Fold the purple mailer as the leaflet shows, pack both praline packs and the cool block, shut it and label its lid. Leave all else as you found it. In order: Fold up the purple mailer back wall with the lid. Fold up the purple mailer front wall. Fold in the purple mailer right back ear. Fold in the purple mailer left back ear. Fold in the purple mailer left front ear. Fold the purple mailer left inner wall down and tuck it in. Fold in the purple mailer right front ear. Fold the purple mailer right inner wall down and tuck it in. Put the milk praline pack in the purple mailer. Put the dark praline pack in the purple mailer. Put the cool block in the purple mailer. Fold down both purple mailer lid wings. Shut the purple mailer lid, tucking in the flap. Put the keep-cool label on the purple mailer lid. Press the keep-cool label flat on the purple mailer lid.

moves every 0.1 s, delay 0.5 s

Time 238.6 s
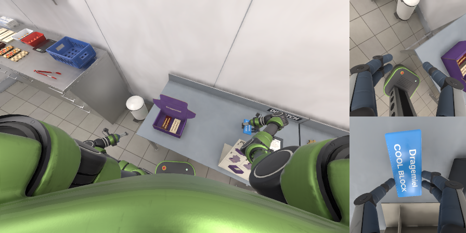C564 R644724335503600499594497466054t500465645i512536646m488536646e594646276 L405709313507591540586474544063t500541646i512461647m488460647e462658245

R436499538503497499500
R435500534504497499500
R433502530504497500500
R435504525504498500500
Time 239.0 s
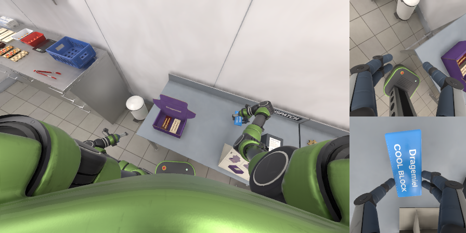C564 R628721352506600501595495469054t500465645i512536646m488536646e587647282 L405709313507591540586474544063t500541646i512461647m488460647e463658245

R452504516
R473502508
hold
hold
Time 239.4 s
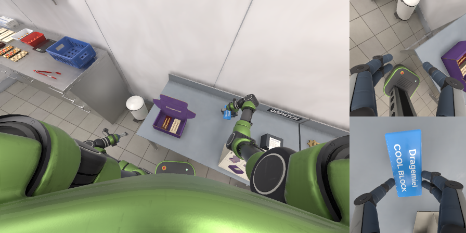C564 R608721365507600504596494472054t500465645i512536646m488536646e579648285 L405709313507591540586474544063t500541646i512461647m488460647e463658244

hold
hold
hold
hold
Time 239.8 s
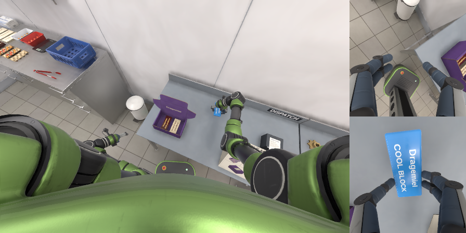C564 R592723372508599507596494474054t500465645i512536646m488536646e572649285 L405709313507591540586474544063t500541646i512461647m488460647e463658244

B498507495
B493518486
B489531476
B485542468
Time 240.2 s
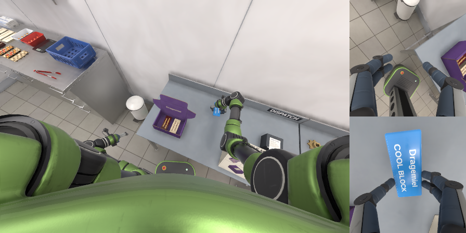C564 R591723373507599507596495474054t500465645i512536646m488536646e572649285 L405709313507591540586474544063t500541646i512461647m488460647e463658244

B482551461
B480557455
B480561452
B480561452
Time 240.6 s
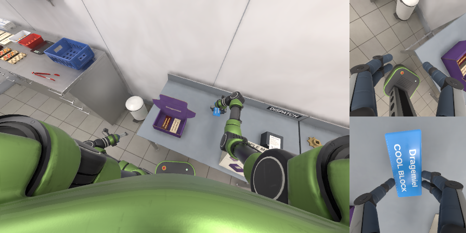C564 R590724372507600507596495474054t500465645i512536646m488536646e570649285 L403709312506592540586475544063t500541646i512461647m488460647e462658244

R501500501 B481558455
B483552459
B485544466
B488533474
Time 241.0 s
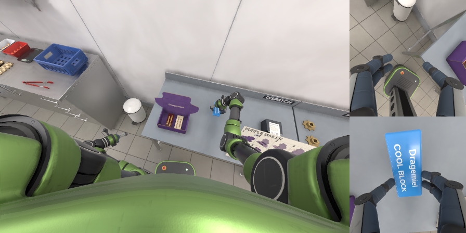C564 R591722373507599508596495474054t500465645i512536646m488536646e574650288 L405709313507591540586474544063t500541646i512461647m488460647e466658246

B492521483
hold
hold
hold
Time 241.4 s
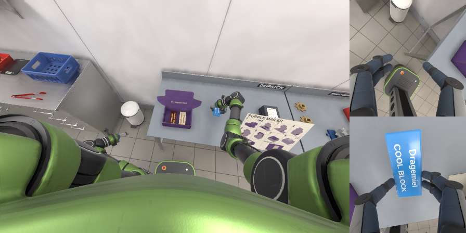C564 R592722373507599507596495474054t500465645i512536646m488536646e575649288 L405709313507591540586474544063t500541646i512461647m488460647e466658245

hold
hold
hold
hold
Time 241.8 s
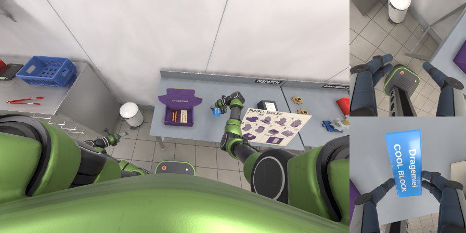C564 R593722373508599508596495474054t500465645i512536646m488536646e574649286 L406710313507591540586474544063t500541646i512461647m488460647e465658245

hold
hold
hold
R478497493498501500500
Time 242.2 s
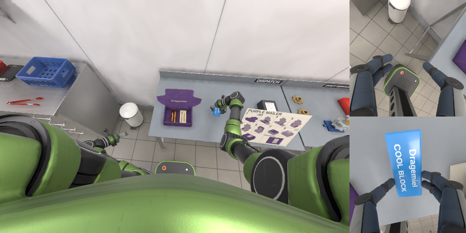C564 R591723372507599507596495474054t500465645i512536646m488536646e571649285 L404709313507591540586474544063t500541646i512461647m488460647e462658244

R455493487495502500500
R436490479493503500500
R432488476493503501500
R431487473493503501500
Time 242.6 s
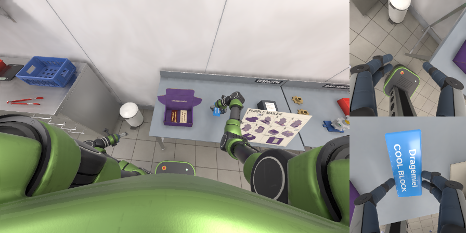C564 R591723373507599507596495474054t500465645i512536646m488536646e572649285 L405709313507591540586474544063t500541646i512461647m488460647e463658245

R432486472494502502500
R432485474495500502500
R432484478497497502500
R431484483499494503500
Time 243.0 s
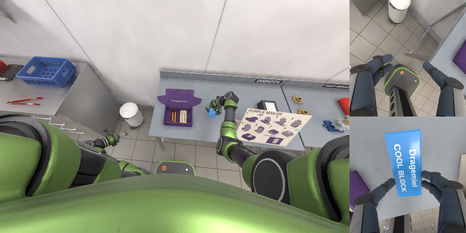C564 R577721369507600502596493472054t500465645i512536646m488536646e567652281 L405709313507591540586474544063t500541646i512461647m488460647e463658244

R429484487500492503500
R428485490501491503500
R427487493502490503500
R428492496503489504500
